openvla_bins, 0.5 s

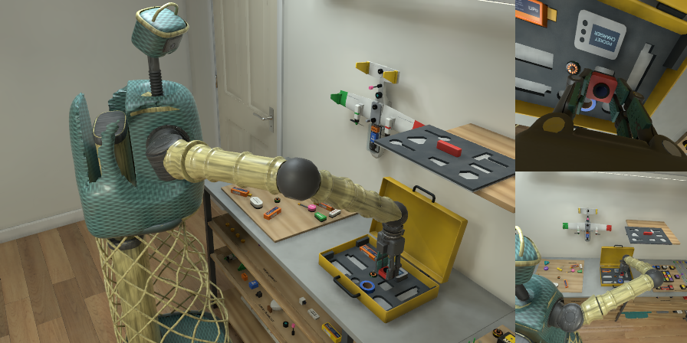R 455 345 1705, 2 89 46, 51 39 -77, 41. Base. Camera 1188, -2 -89 -46

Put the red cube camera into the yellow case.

129 134 128 128 129 128 3 128 128 128
